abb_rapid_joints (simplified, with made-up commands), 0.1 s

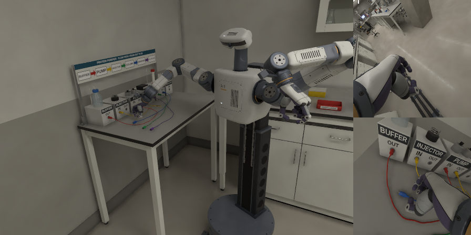R joints 42 104 -62 116 -132 67 -60, 404 -598 957, 26 3 -97, 13 -99 0, 11, tips 17 28 106, 18 65 107, 6 44 74, -10 40 66, -21 39 59. L joints 27 129 -3 134 -79 100 -58, 303 439 1193, 9 -1 -100, 0 -100 1, 13, tips 17 -27 107, 18 -67 108, 7 -44 74, -10 -40 66, -21 -39 60. Torso joints 703. Base. Camera 1082 827 1546, -54 -76 -37, -80 60 -6
T_ROB_R: MoveAbsJ [41.8,103.8,-61.7,116.2,-131.9,66.7,-60.1], v10, fine, tool0;
T_ROB_R: g_MoveTo 11.1;
T_ROB_R: Set_thumb [17.1,28.0,106.2];
T_ROB_R: Set_index [17.7,64.5,107.4];
T_ROB_R: Set_middle [5.8,43.6,73.6];
T_ROB_R: Set_ring [-9.7,40.4,65.5];
T_ROB_R: Set_little [-21.0,38.9,59.5];
T_ROB_L: MoveAbsJ [26.9,129.3,-3.2,134.4,-79.5,99.8,-58.3], v10, fine, tool0;
T_ROB_L: g_MoveTo 13.2;
T_ROB_L: Set_thumb [16.8,-26.9,106.6];
T_ROB_L: Set_index [17.7,-66.6,107.9];
T_ROB_L: Set_middle [6.5,-43.6,74.0];
T_ROB_L: Set_ring [-9.6,-40.4,66.4];
T_ROB_L: Set_little [-21.1,-39.0,59.5];
Set_torso [703.4];
Set_base [0.0,0.0,0.0];

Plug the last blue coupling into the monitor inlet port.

T_ROB_R: MoveAbsJ [41.6,103.4,-61.7,115.9,-132.1,66.7,-60.0], v20, fine, tool0;
T_ROB_R: g_MoveTo 12.6;
T_ROB_R: Set_thumb [17.1,27.0,106.2];
T_ROB_R: Set_index [16.7,66.6,107.2];
T_ROB_R: Set_middle [5.8,43.6,74.8];
T_ROB_R: Set_ring [-9.8,40.4,66.6];
T_ROB_R: Set_little [-20.6,38.8,58.6];
T_ROB_L: g_MoveTo 13.6;
T_ROB_L: Set_thumb [16.8,-26.5,106.6];
T_ROB_L: Set_middle [6.5,-43.7,73.6];
T_ROB_L: Set_ring [-9.7,-40.3,66.1];
T_ROB_L: Set_little [-20.9,-39.0,59.5];
Set_base [0.0,-0.1,0.0];
